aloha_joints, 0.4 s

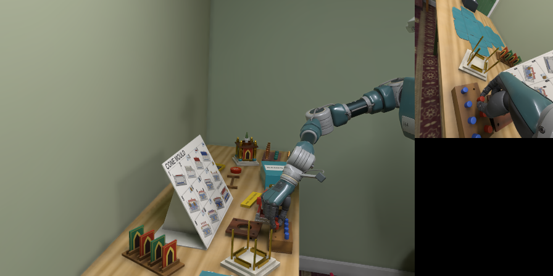R joints 70 1 -94 64 -133 48 -134, 606 196 71, 0 0 -100, 84 54 0, 2, tips 15 33 124, 16 58 125, 6 44 69, -10 40 61, -21 40 55. Torso joints 761. Base. Camera 877 1297 617, -4 -97 -24, -100 3 3
[1.221, 0.010, -1.649, 1.116, -2.315, 0.843, -2.338, 0.03, 0.015, 0.033, 0.124, 0.016, 0.058, 0.125, 0.006, 0.044, 0.069, -0.010, 0.040, 0.061, -0.021, 0.040, 0.055, 0.761, 0.000, 0.000, 0.000]

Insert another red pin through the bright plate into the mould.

[1.337, 0.130, -1.605, 1.318, -2.229, 0.953, -2.344, 0.00, 0.016, 0.040, 0.123, 0.018, 0.051, 0.123, 0.006, 0.044, 0.065, -0.010, 0.040, 0.059, -0.021, 0.041, 0.053, 0.761, 0.000, 0.000, 0.000]
